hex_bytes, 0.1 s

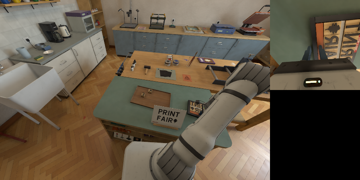R 562 736 392, 0 100 1, 41 -1 91, 26. Base. Camera 769, 0 73 69, 100 0 0

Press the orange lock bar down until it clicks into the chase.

8007FF7BF800800800C23800800800
